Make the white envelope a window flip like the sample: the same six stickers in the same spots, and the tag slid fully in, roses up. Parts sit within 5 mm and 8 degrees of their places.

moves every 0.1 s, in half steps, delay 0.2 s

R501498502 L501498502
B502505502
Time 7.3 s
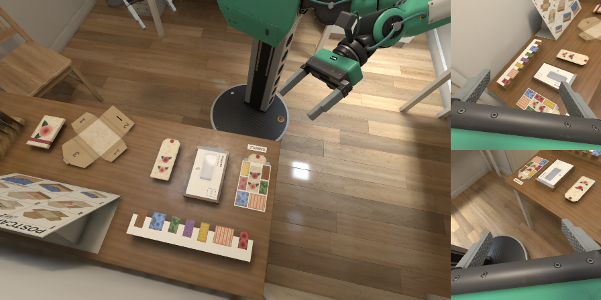C566 R443620424553561441423505436110e391641529 L537603328427546449467542585110e663560387

B508516506
B516530511
B521540514
B521541515
B517534512
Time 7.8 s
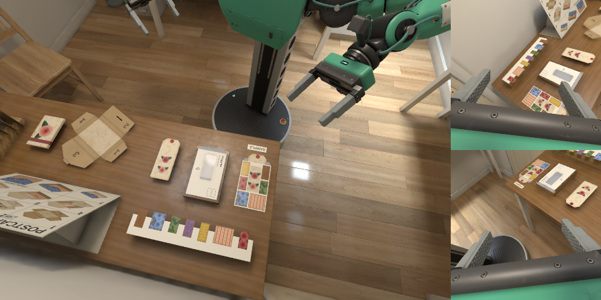C566 R449620411555561442425505434110e395640513 L547603318429546447465542584110e671560380

B510519507
hold
hold
hold
hold
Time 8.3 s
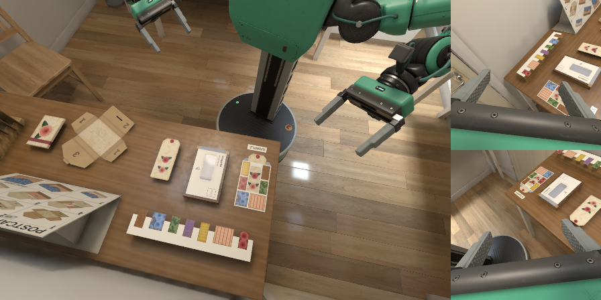C566 R456620400556561444427505432110e400641502 L556603309430546446463542583110e678560374

hold
hold
hold
hold
L501498504
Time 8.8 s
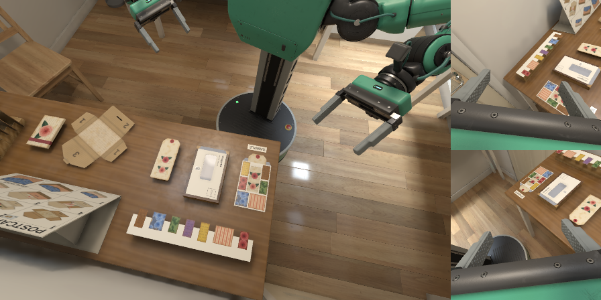C566 R457620399556561444427505432110e400641501 L556603308430546446463541583110e678560374

hold
hold
L500496500499500503500
L499490496497500505500
L497484490497500509500e502510493
L495476485496502514500
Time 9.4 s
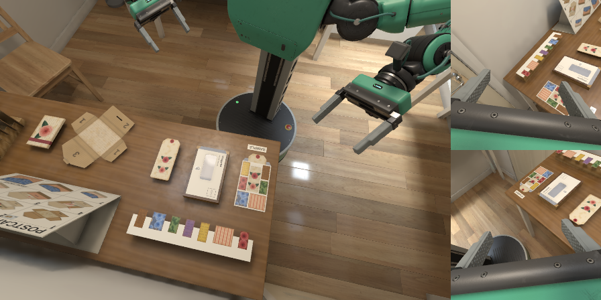C566 R456620399556561444427505432110e400641502 L556603308430545445463541583110e679562373

L492470482495504518500e510528486
L491462478493504523500e510540480
L492456475492504528500e512546479
L492452475491506530500e513556477
L491452473490510533500e512564471
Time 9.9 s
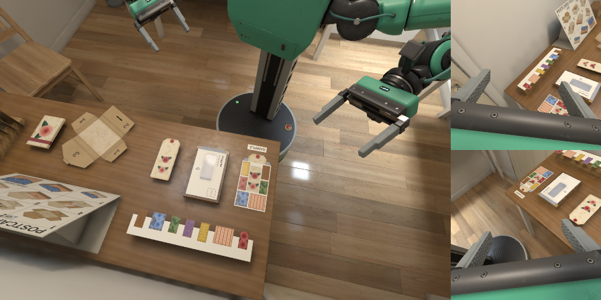C566 R456620399556561444427505432110e400641502 L553596303422531446458539582110e681569370

L492452475490512535500e510572467
L493454477492516534500e507578464
L492460482492518532500e502580461
L491468484491520530500
L488478489492524528500e490586457
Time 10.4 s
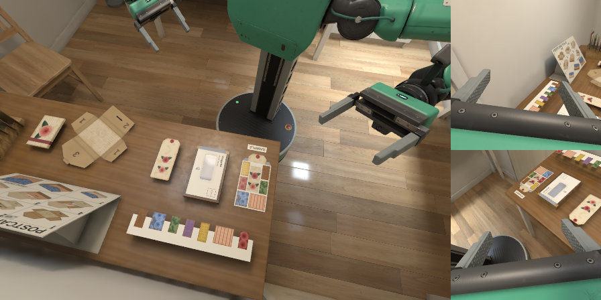C566 R456620399556561444427505432110e400640502 L551584296411503454457532584110e683586362

L485490492493528525500e485592452
L478504497495530518500e474596452
L471520501495530512500e466590448
L465536503497532505500e461588452
L456548508499534498500e452588450
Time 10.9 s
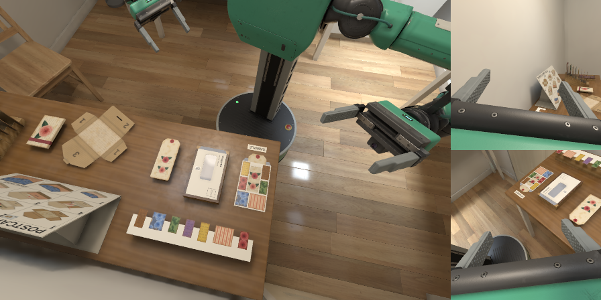C566 R456620399556561444427505432110e400641502 L546581294405481477472529592110e678609350

L447566507501532491500e441584448
L439580507501530485500e433580448
L433590507503528478500e427574450
L428598506505526471500e422570454
L425604508505522465500e418558455
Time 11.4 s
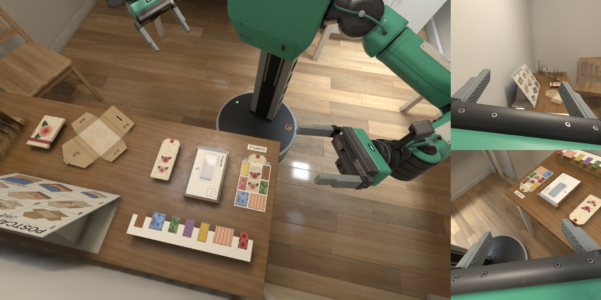C566 R456620399556561444427505432110e400640502 L532598295401487505502529596110e662631337

L424610506506518460500e415552458
L425610503505514458500e412546461
L427608501505510456500e409540464
L430602499504504454500e410532468
L437598499504500454500e414526473
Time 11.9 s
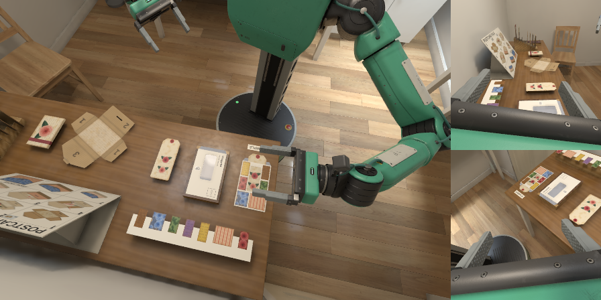C566 R456620399556561444427505432110e400640502 L512626296405520523527519594110e640644327

L442590498502498455500e415522477
L448580496501494458500e418516480
L454570494500492460500e423512483
L460562494499490465500e429510487
L467552494498490467500e436506489
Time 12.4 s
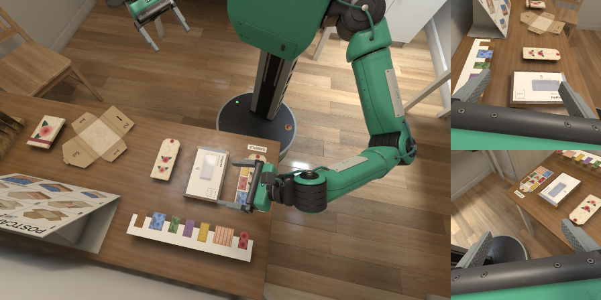C566 R456620399556561444427505432110e400640502 L496650295420555523530505595110e618650321

L473542494497490472500e443502491
L477532495496490476500e449502493
L482524495496490480500e459502496
L488518495498492486500e468500498
L493510498499494490500e477500499
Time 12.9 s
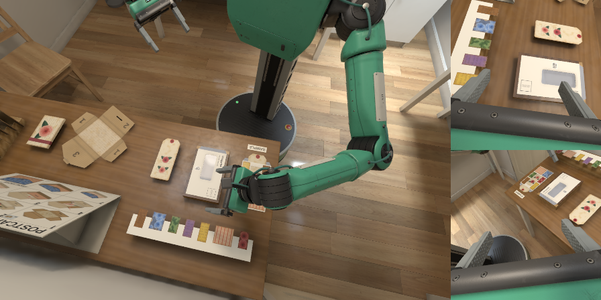C566 R456620399556561444427505432110e400640502 L487662293435575515522500598110e605651319

L497506499
hold
hold
hold
hold
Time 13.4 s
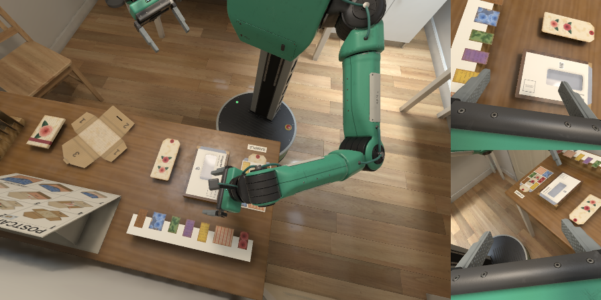C566 R456620399556561444427505432110e400640502 L486665292439579512519500598110e602651319

hold
L505496503
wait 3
R501510477496500508460 L503516501499500498460
R500522449493498517460 L503536501497500499460
R500534422492498526460e484520413 L504548499498500501460
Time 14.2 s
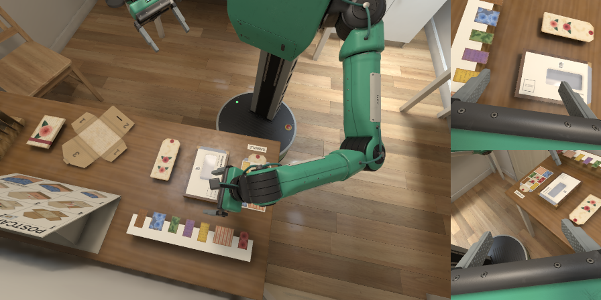C566 R456621399556561444427504432110e399640500 L486665292439579512519500598109e602651319

R500540408489498531500e493534393 L504544499500500500460
R497542400488498533500 L504526501500500500460
R496544398486498534460 L503506503500500500461
R496544398486498536460
R496544398486498536474
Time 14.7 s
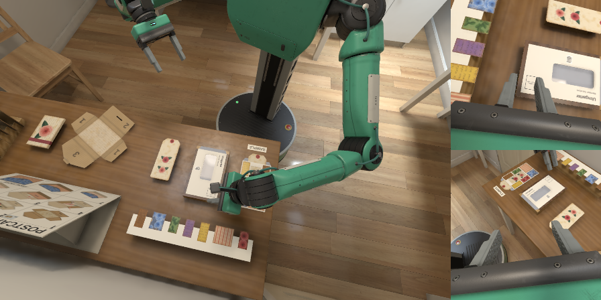C566 R455631376541568439431480431059e398647475 L486674292440579511519500598009e603655321

R496544396486498534500
R496544396486498534500
R496544396486498534500
R496542396486500536500
R494542397486500534500
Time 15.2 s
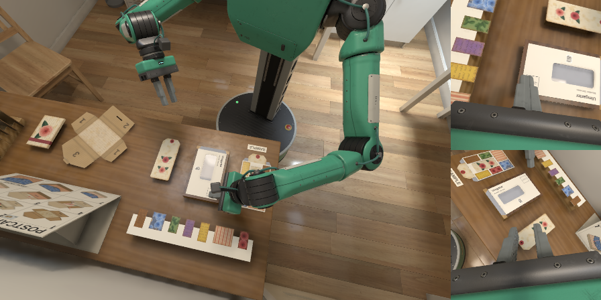C566 R454643349522570432443452433025e403653453 L486674292440579511519500598000e604655321

R494542397486498534500
R495544399486498534500
R495542399486498534500
R495544399486498534500
R493546399486498534500
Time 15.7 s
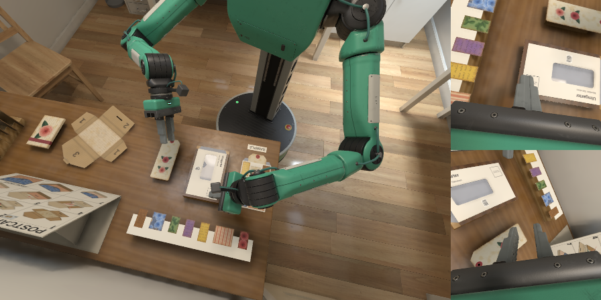C566 R453655321502565424463430439025e411656435 L486674292440579511519500598000e604655321

R491550402486498534500
R490552404488498533500
R488558411490500522500 L501498502
R484558419495500510500
R485548433
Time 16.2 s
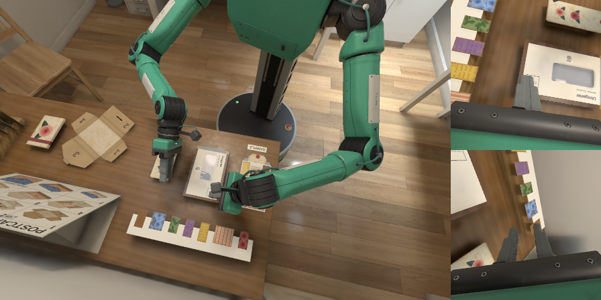C566 R451668295485555417488416447025e421659421 L487674292440579511519500598000e604655321

R488530451
R492516475
hold
R499500503
hold
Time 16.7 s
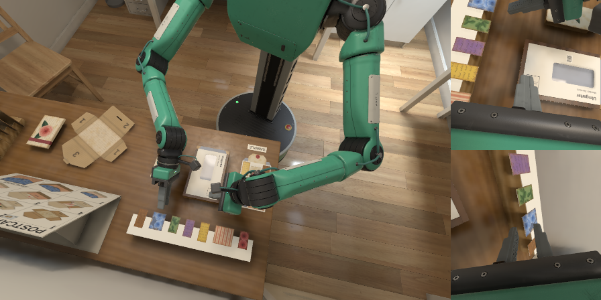C566 R448677281484553417491415448025e426659415 L487674292440579511519500598000e604655321

hold
hold
L499498503
R499496504 L497498503
hold
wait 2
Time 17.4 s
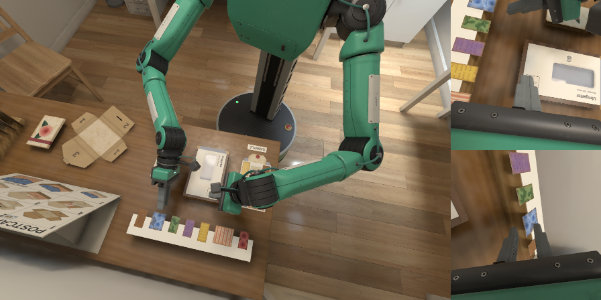C566 R448677281484553417490415448025e426659415 L486674292440579511519500598000e603655321

R494504496
R487510487
R485512480
R487508479
R491504478
R494502481
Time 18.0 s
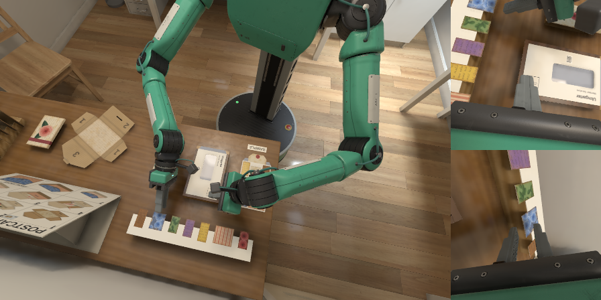C566 R446679278484553417490415448025e428658412 L486674292440579511519500598000e603655321

R498500488
L501498502
hold
hold
hold
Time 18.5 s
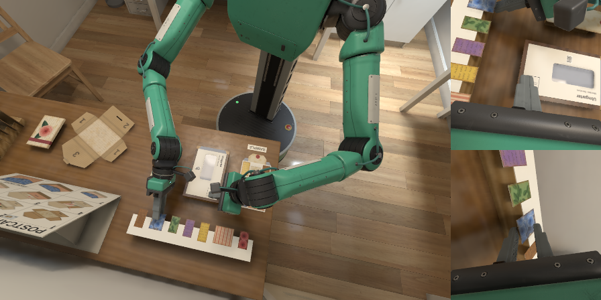C566 R444680274484553417490415448025e429657410 L486674292440579511519500598000e603655321

R499498503500500500475
hold
hold
hold
R501496502
R501488502
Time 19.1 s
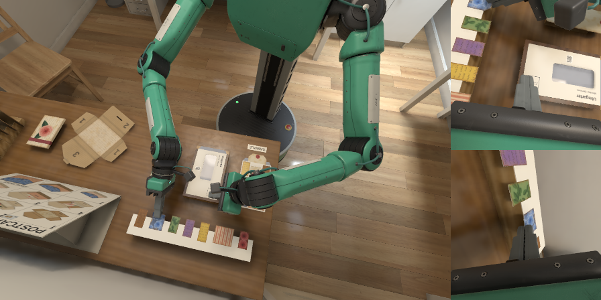C566 R444680274484553417490415448000e429657410 L486674292440579511519500598000e603655321

R501478504
R501468504
R500462506
R501456508
R503454516
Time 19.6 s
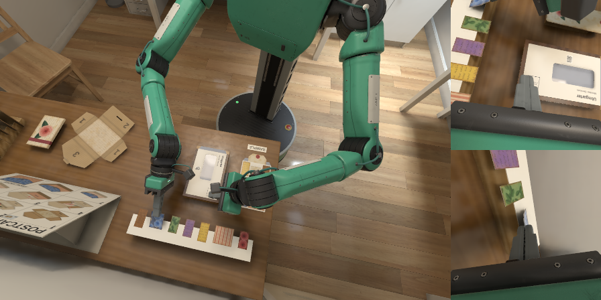C566 R444674275484553417490415448000e428655410 L486674292440579511519500598000e603655321

R510464537506500498500
R519480559512500498500
R535494575516500497500e484508522
R552502578520500496500e493512517
R568510573522500495500
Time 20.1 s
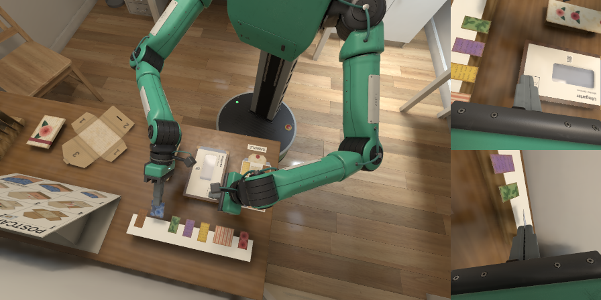C566 R448667285485559421489419442000e423653414 L486674292440579511519500598000e603655321

R573516565522500497500 L497498503
R573524558520500498500 L480502509
R567526550518500496500 L460506513500502500500
R548528537516500497500 L452512515500504500500
R529528524512500498500 L457516516
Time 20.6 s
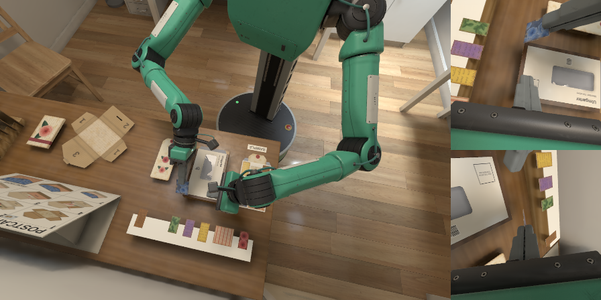C566 R466672301487572432487431429000e425656414 L482675293440579512519500598000e600655321

R515516514 L476514510
R506504506
L501498502
R501498502
R500500500
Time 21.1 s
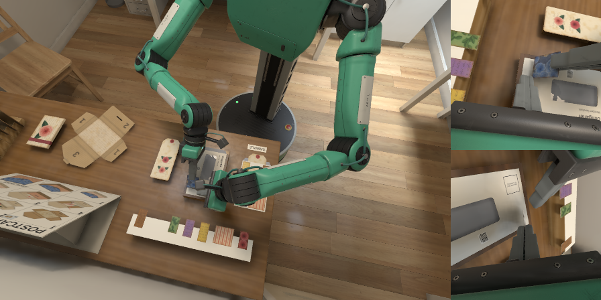C566 R470676304487576436486435425000e426657414 L476678295440579512520500598000e595656321

R499508492501498497500 L497500503
R501518485 L495500504501502502500
R501518485501500497500 L491504505
R499514492 L488508508
R499510503 L484512509
R501512510 L482516510
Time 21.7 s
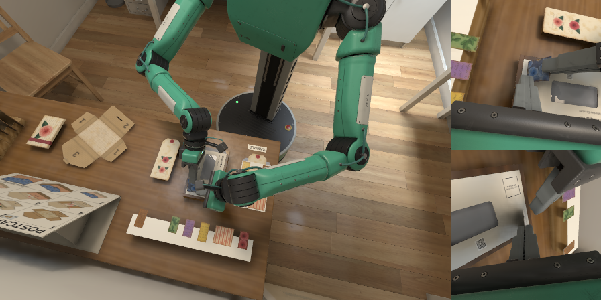C566 R470679301489577437485436424000e428658412 L475679295439578513521500598000e593657322

R502514512 L485520507
R501516508 L489522506
R502510506 L495522504
L499520504
L501514502
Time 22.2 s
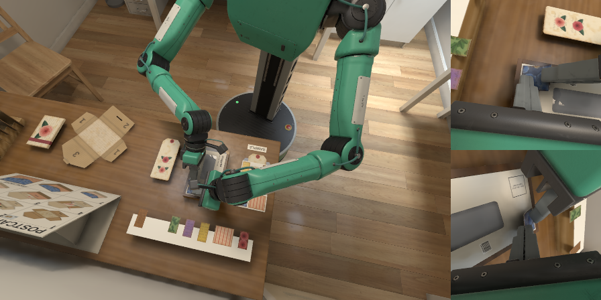C566 R470683303489577437485436424000e428660414 L471684297439578513521500598000e591659323

hold
hold
R500498500
hold
hold
